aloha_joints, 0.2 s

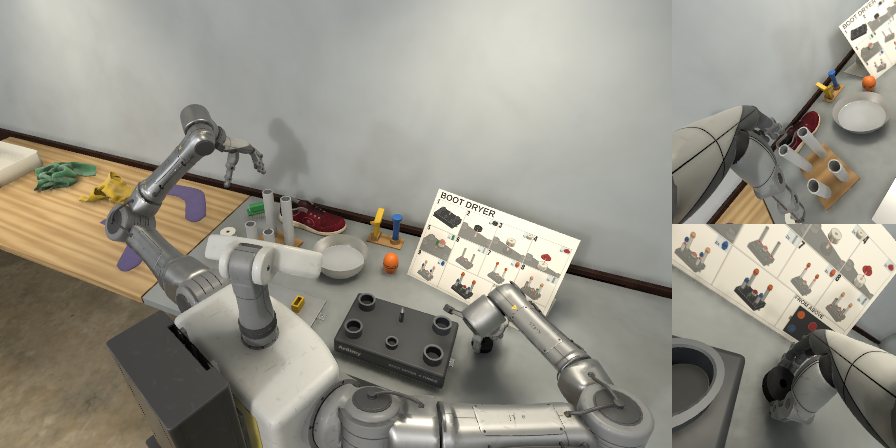R joints 73 67 -74 111 -125 66 -110, 608 -209 20, 0 0 -100, 100 0 0, 47, tips 13 19 134, 26 82 135, 7 82 135, -11 44 63. L joints -9 87 58 122 96 -101 28, 404 541 330, 0 0 -100, -100 0 0, 104, tips 9 10 133, 25 -112 135, 7 -113 135, -11 -113 131. Torso joints 553. Base. Camera -201 -452 993, 57 56 -60, 70 -71 -1
[-0.155, 1.512, 1.007, 2.129, 1.676, -1.757, 0.491, 1.00, 0.009, 0.010, 0.133, 0.025, -0.112, 0.135, 0.007, -0.113, 0.135, -0.011, -0.113, 0.131, 1.282, 1.163, -1.296, 1.943, -2.185, 1.144, -1.921, 0.45, 0.013, 0.019, 0.134, 0.026, 0.082, 0.135, 0.007, 0.082, 0.135, -0.011, 0.044, 0.063, 0.553, 0.000, 0.000, 0.000]

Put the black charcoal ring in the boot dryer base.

[-0.156, 1.512, 1.008, 2.129, 1.676, -1.757, 0.491, 1.00, 0.009, 0.010, 0.133, 0.025, -0.112, 0.135, 0.007, -0.113, 0.135, -0.011, -0.113, 0.131, 1.322, 1.177, -1.276, 1.957, -2.134, 1.179, -1.935, 0.31, 0.015, 0.042, 0.129, 0.025, 0.070, 0.134, 0.006, 0.070, 0.132, -0.011, 0.045, 0.061, 0.553, 0.000, 0.000, 0.000]
